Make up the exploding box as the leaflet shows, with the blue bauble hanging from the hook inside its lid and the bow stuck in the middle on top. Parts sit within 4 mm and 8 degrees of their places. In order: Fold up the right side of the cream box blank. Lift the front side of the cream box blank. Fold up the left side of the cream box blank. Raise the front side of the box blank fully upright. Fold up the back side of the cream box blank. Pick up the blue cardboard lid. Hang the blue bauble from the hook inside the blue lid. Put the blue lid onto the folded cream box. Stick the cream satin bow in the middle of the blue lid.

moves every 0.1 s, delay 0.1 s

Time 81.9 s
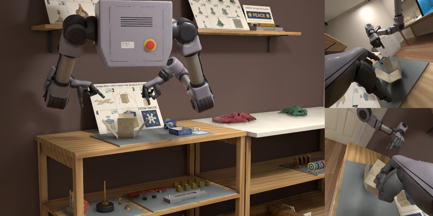C506 R485558835490599500401490497000t521544580i520547624m505544574r489540567l473537559e546550779 L413555836542591506410542487071t515512623i526395625m505457574r489460566l473462559e386544760

Rt498492529i503528505m500505522
Rt496468543i504544503m500522542
Rt495449534i504542499m500554545
Rt497454516i503535495m500553528
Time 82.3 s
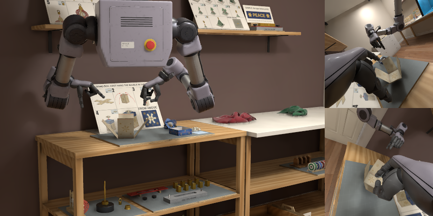C506 R485558835490599500401490497023t518528617i523579630m505554607r489540567l473537559e547550779 L413555835542591506410542487071t515512623i526395625m505457574r489460566l473462559e386544760

Rt498471501m500540509
Rt499488498m500518500
hold
hold
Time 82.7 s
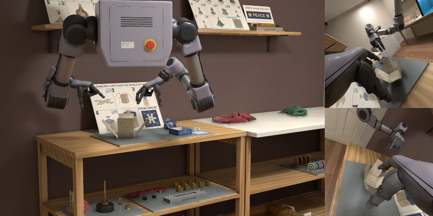C506 R485558835490599500401490497096t515489623i526602626m505605626r489540567l473537559e547550779 L413555835542591506410542487071t515512623i526395625m505457574r489460566l473462559e386544760

hold
Lm500500504r500500501
Lm500495523r500502513l500502506
Lm500472544r500493537l500500526
Li500499500m500448544r497456553l496475546
